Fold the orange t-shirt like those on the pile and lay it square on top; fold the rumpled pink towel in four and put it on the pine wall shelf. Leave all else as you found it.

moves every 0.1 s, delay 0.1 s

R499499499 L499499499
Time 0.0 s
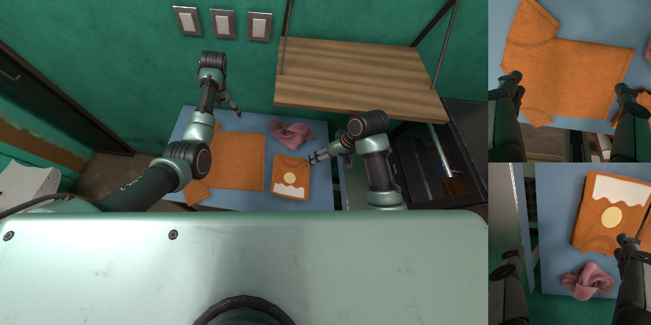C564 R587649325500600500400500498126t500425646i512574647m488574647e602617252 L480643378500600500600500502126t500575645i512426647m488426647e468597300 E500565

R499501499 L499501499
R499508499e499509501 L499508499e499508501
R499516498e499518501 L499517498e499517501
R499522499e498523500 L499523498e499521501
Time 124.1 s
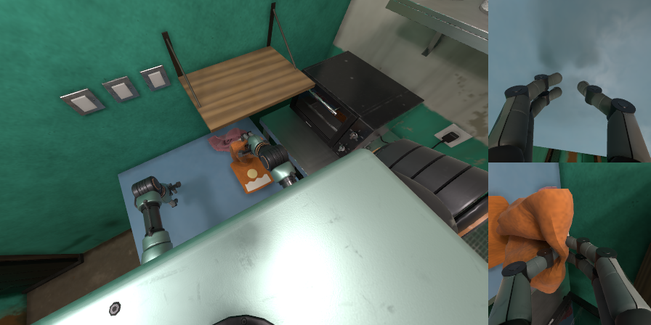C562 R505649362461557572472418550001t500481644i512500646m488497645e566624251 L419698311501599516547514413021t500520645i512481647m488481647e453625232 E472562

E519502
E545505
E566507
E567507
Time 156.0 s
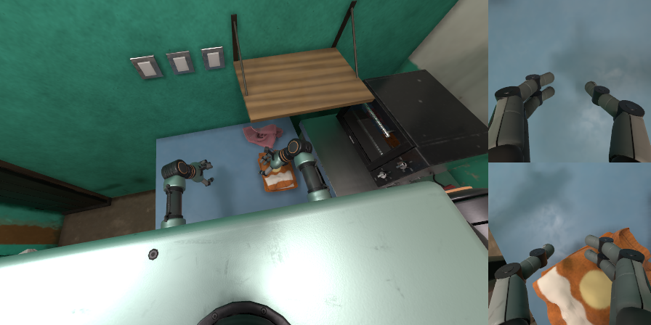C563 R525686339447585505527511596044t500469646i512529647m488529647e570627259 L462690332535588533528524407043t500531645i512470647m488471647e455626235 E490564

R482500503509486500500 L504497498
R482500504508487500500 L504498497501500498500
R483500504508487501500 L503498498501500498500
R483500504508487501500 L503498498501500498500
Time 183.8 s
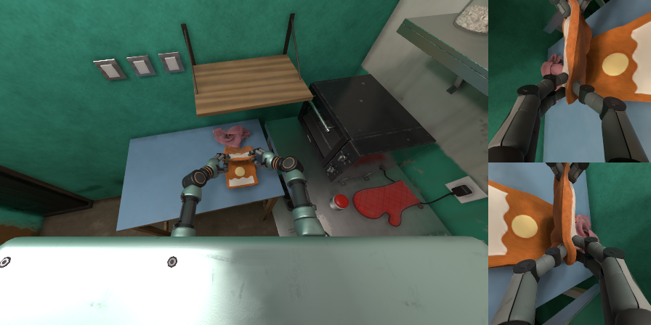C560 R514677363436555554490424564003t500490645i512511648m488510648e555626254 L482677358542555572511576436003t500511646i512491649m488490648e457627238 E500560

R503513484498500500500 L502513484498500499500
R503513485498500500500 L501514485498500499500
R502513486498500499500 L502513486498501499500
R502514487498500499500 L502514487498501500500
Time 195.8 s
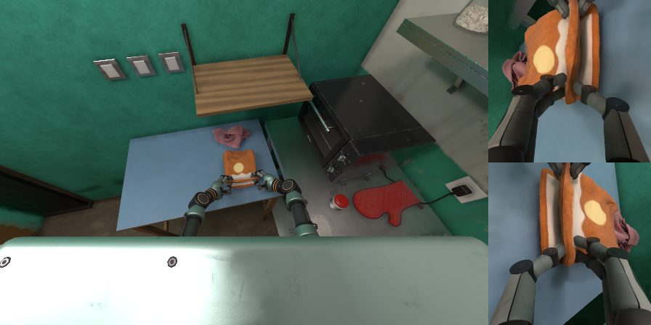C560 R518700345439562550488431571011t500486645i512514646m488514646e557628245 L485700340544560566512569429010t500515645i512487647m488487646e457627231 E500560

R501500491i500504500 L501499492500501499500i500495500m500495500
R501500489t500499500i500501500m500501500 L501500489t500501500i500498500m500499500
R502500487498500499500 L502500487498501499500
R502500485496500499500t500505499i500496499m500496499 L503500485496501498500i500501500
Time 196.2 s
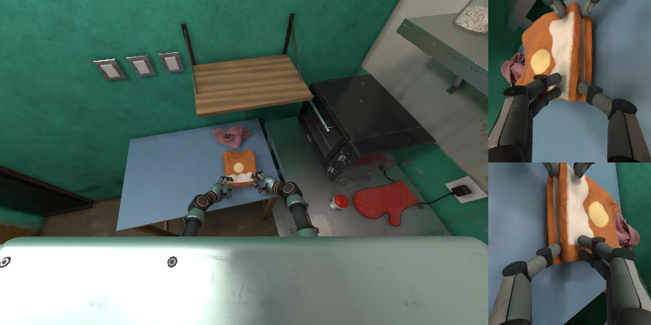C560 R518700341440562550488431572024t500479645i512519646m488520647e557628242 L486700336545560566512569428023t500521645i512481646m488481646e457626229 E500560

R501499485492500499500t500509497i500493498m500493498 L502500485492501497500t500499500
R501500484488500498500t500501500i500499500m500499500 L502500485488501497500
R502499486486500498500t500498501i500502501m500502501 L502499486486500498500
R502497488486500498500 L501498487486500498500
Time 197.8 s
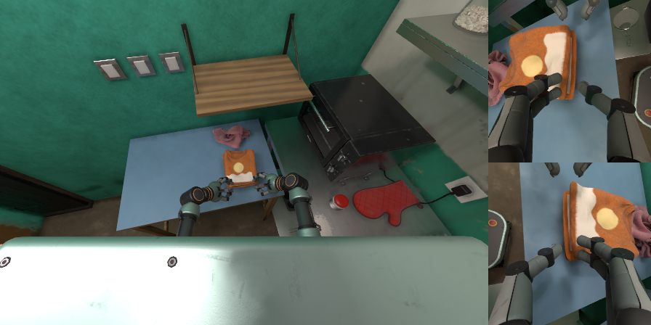C560 R520691335441575530485454587021t500481645i512518647m488519647e556628240 L487691329552572546515546412021t500520645i512482646m488481646e457626226 E500560

R497488519 L497488521
R495489525 L497489527499499501500
R494490529499499500500 L496491531499499501500
R494492531 L496493532499499502500
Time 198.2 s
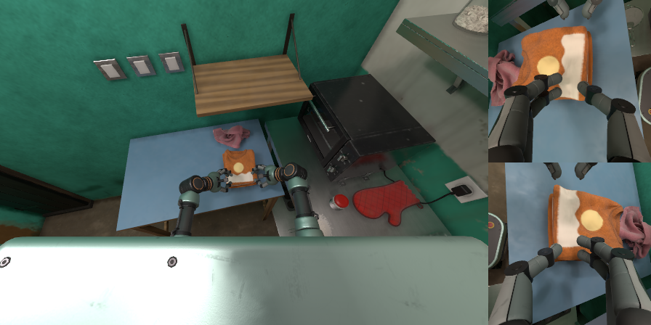C560 R518687344441575529486455588021t500481645i512518647m488519647e555627248 L485686340550573546515545412021t500520645i512482646m488481646e456627233 E500560

R495495530 L496495530499499502500
R495496529 L497496530499499503500
R495497527499501499500 L496497529499499503500
R495497527 L496497528499498503500
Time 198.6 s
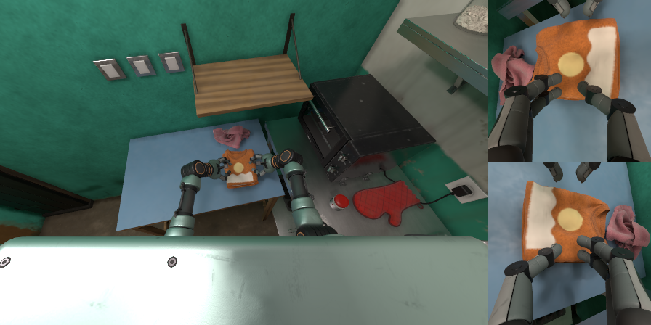C560 R515685357441576527485456589021t500481645i512518647m488519647e555625261 L483685353547576545515544411021t500520645i512482646m488481646e455627247 E500560

R494497527 L496497528499498503500
R495497525500500499500 L497497527499498503500
R495498523499500499500 L496498525499499503500
R496498522 L497498522499499502500
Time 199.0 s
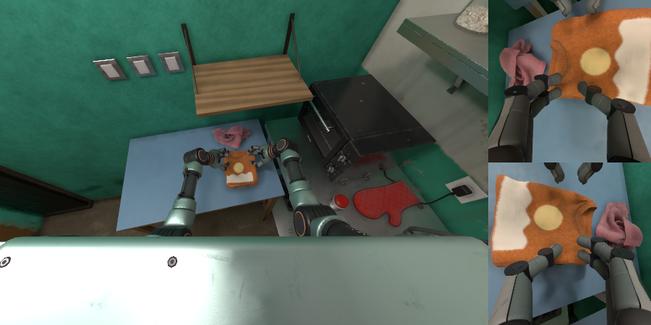C560 R513684369442577527485458589021t500481645i512518647m488519647e554620274 L482684365543579545515542411021t500520645i512482646m488481646e455625259 E500560

R496498520500501499500 L497498521499499502500
R497498518 L497498519499499502500
R497498516 L497498517499499502500
R497498515500500499500 L497498516500499502500
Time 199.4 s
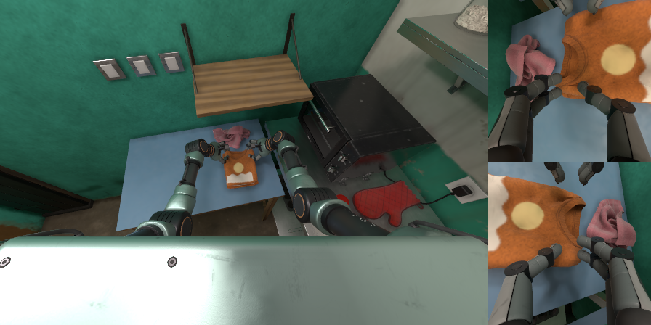C560 R511684378443577527485458590021t500481645i512518647m488519647e554614285 L480684375540581544515541410021t500520645i512482646m488481646e454622270 E500560

R498498513 L497499515500499502500
R498498508 L498499508
L500499501
hold
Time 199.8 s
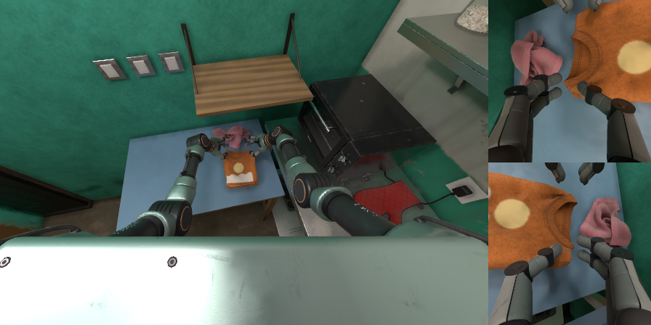C560 R510684382443578526485459590021t500481645i512518647m488519647e553608293 L479684380538582544515541410021t500520645i512482646m488481646e453619276 E500560

hold
hold
hold
hold
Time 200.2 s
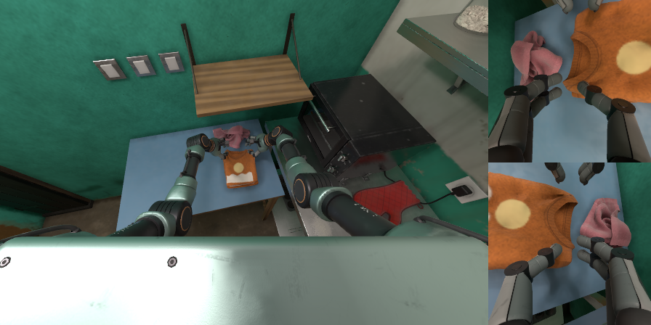C560 R510684383443578526485459590021t500481645i512518647m488519647e553608294 L479684380538582544515541410021t500520645i512482646m488481646e453619276 E500560

L501498500
hold
hold
hold
hold
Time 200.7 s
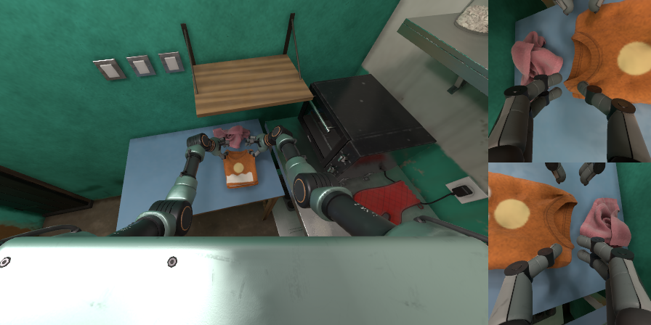C560 R510684383443578526485459590021t500481645i512518647m488519647e553608294 L479684380538582544515541410021t500520645i512482646m488481646e454619276 E500560

hold
L500500499
R501499499
R501500498 L500500499
R500501498e500501502 L499501499
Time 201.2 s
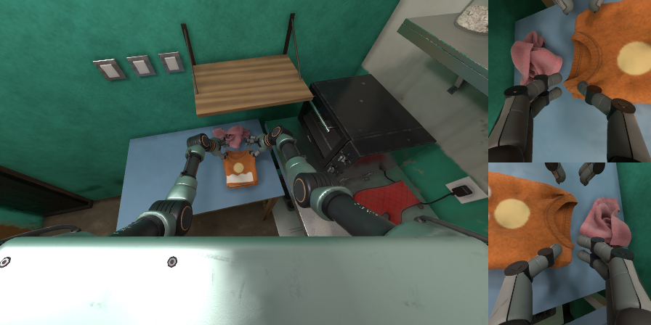C560 R510684383443578526485459590021t500481645i512518647m488519647e553607294 L479684380538582544515541410021t500520645i512482646m488481646e454619277 E500560

R500501498e500502502 L499501499
R500501499e500501503 L500501498
R500501499e500500503 L500502498
R500501498e500501503 L501503499
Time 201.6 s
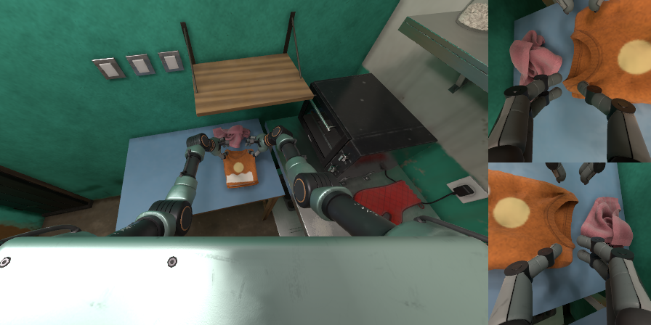C560 R510684383443578526485459590021t500481645i512518647m488519647e553607294 L479684380538582544515541410021t500520645i512482646m488481646e454619276 E500560

R500501498e500501502 L500502499
R500502498e500501503 L500502499
R500503498e500502503 L500503499
R500502499e500502503 L500502499
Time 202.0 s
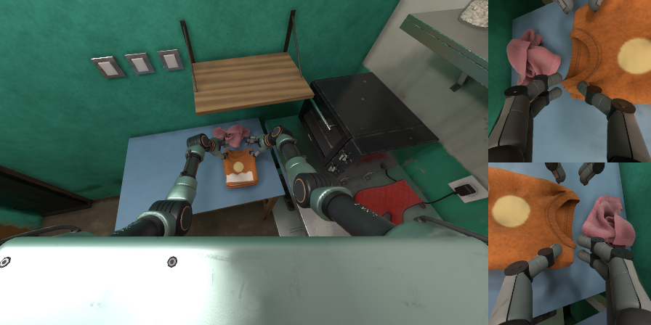C560 R510684383443578526485459590021t500481645i512518647m488519647e553607294 L479685380538582544515541410021t500520645i512482646m488481646e453619276 E500560

R500503499e500502503 L500503499
R500503498e500502503 L500503499
R500503498e500503502 L500503499
R500503498e500503503 L500504498
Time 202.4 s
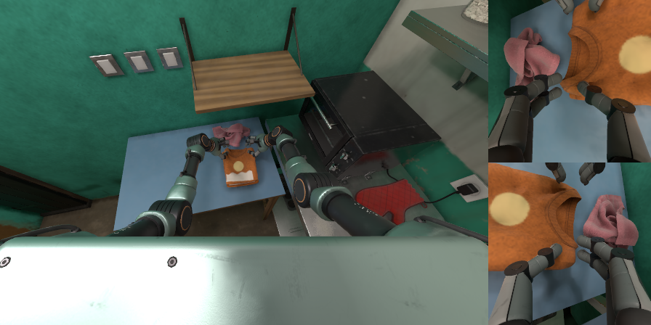C560 R510684383443578526485459590021t500481645i512518647m488519647e553607294 L479684380538582544515541410021t500520645i512482646m488481646e454618277 E500560

R500503498e500503503 L500504498
R500504498e500503503 L500504499e500504503
R501504498e500503503 L500504499e500504503
R501504499e500503503 L500504499e500505503
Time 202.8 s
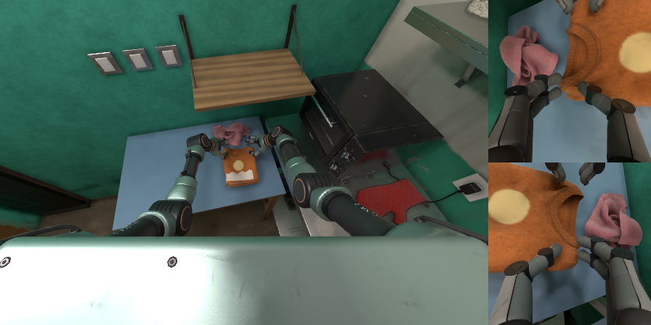C560 R510684383443578526485459590021t500481645i512518647m488519647e553607294 L479684380538582544515541410021t500520645i512482646m488481646e454618277 E500560

R500504499e500503503 L500504499e500505503
R500503499e500503503 L500504499e500504503
R500503498e500503503 L500504499e500504503
R500504498e500503503 L500504499e500504503
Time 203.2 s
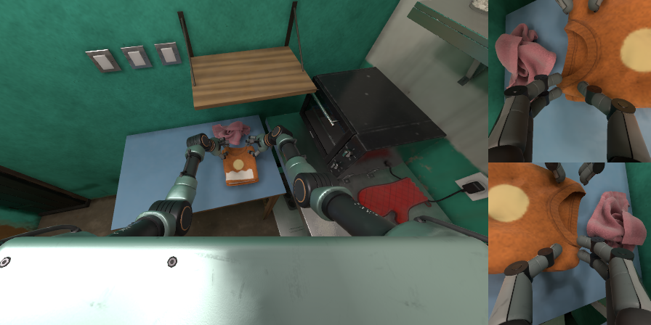C560 R510684383443578526485459590021t500481645i512518647m488519647e553607294 L479684380538582544515541410021t500520645i512482646m488481646e453618276 E500560

R500504498e500503503 L500504499e500504502
R500503499e500503503 L500503499e500504502
R500503498e500503503 L500504499e500504502
R500503498e500503503 L500504498e500504502
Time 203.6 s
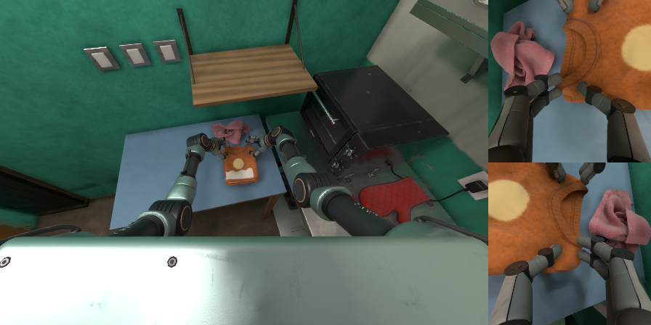C560 R510684383443578526485459590021t500481645i512518647m488519647e553607294 L479684380538582544515541410021t500520645i512482646m488481646e453618277 E500560

R500503498e500502503 L500503498e500503502
R500503498e500502503 L500503499e500503503
R500502499e500502503 L500503499e500503503
R501502499e500502503 L500503499e500503503
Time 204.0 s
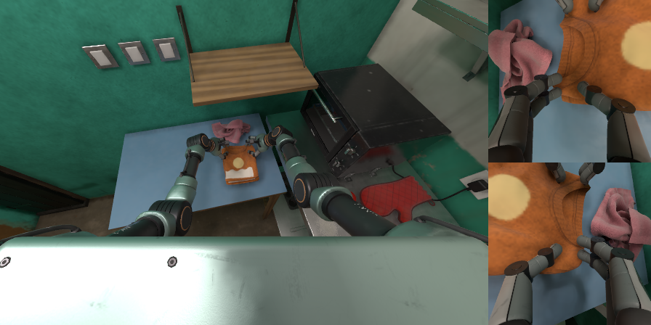C560 R510684383443578526485459590021t500481645i512518647m488519647e553607294 L479684380538582544515541410021t500520645i512482646m488481646e453618277 E500560

R501502499e500501503 L500503499e500503503
R500502498e500501503 L500502499e500502503
R500502498e500501503 L500501499e500502502
R500502498t500499500e500501503 L500502499e500502502
